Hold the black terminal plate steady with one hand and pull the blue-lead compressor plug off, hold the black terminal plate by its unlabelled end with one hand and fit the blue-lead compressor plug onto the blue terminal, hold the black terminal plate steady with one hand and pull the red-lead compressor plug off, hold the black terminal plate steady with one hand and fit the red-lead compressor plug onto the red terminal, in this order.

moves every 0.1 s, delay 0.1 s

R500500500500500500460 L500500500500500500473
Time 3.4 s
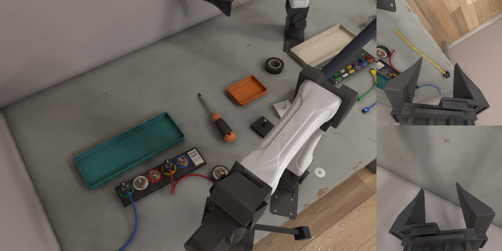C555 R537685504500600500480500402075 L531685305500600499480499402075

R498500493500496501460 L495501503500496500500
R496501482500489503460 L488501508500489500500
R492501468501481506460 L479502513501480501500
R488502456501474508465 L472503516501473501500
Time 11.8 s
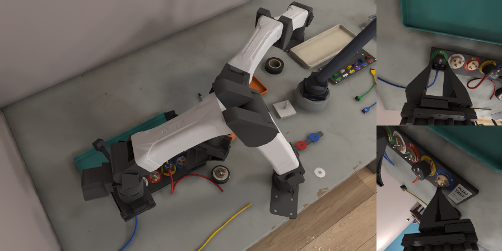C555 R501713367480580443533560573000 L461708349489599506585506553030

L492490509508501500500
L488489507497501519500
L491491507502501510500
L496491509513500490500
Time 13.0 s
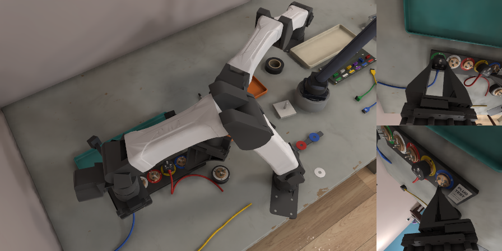C555 R501713366480580443533560573000 L460706351493599512585500552030

L499499499499500501500
hold
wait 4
R531551540521503481500 L501496500499509500500
R525540532517502484500 L502492500498518499500
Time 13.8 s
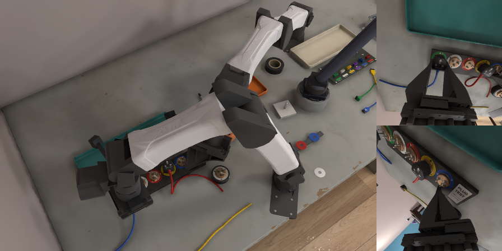C555 R501712366480580443533560573000 L460705350492599511585501552030

R519532525513502488500 L504489500496529499500
R514521518509502491500 L506488499496535499500
R510515514507501493500 L507489500496539499500
R507508510505501495500 L508492501496540498500
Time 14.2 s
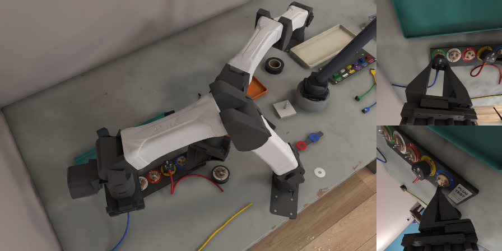C555 R501710366478578442532562572000 L461701350496600509599502517030

R505503507503501496500 L509495503497540498500
R502498504501501498500 L511497505497540498500
R500491500498501500500 L513499507498540499500
R498484498497501502500 L515499509498541499500
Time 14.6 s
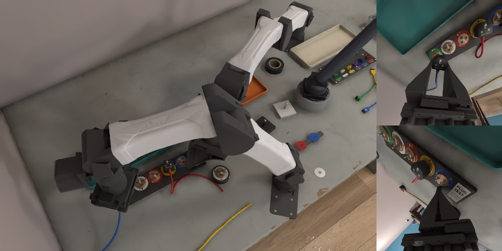C555 R501708366478579442533562572000 L465699352502600505594500466030

R499482498496502502500 L517500511499540498500
R502485501497504502500 L519501512499540498500
R506490505497506501500 L522501514499540498500
R510494507496507502500 L524500515499540498500
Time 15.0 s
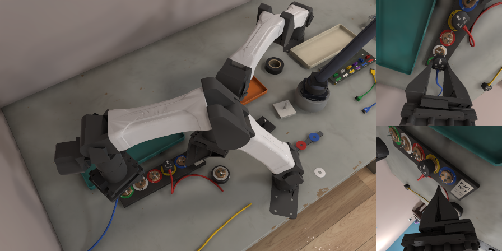C555 R501704366475576440534564569000 L471699356506600502565498424030

R512499507494508503500 L526499517499540498500
R513503507493508504500 L527499518499541497500
R510506506493507503500 L528499518500541497500
R507508504494505503500 L528500518500540497500
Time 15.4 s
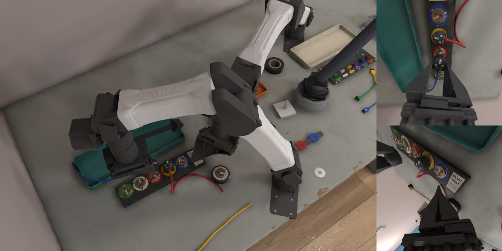C555 R506704369467571438538570561000 L481699363509600497518495402030

R505508502496503502500 L528500518500540496500
R502508501 L526501516500540496500
R501509501501501499500 L524502514501540496500
R502512503502501498500 L521504511501538496500
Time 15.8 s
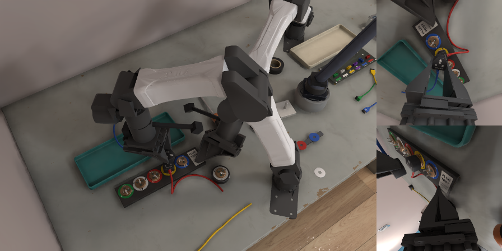C555 R508708370464569437538573557000 L491700369512599492467497406030

R507519507505500496500 L515509508500528497500
R510524511507500494500 L509514504500517498500
R510525513 L504512501
R510524513
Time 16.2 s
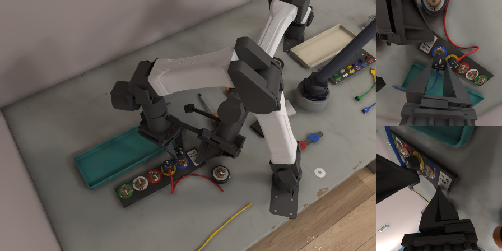C555 R508709370464569437538572557000 L496703372513599490439500421030

hold
hold
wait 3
L501501499498502502500
L501502498496502502500
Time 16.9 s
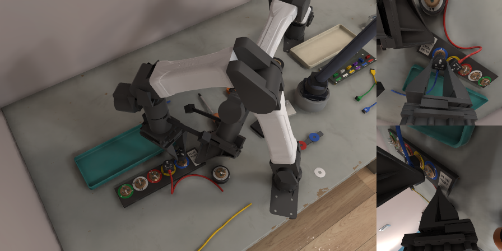C555 R508709370463568437538573557000 L496704372513599489438500421030

L501503497
L500503498498501502500
L500504498
L500504498
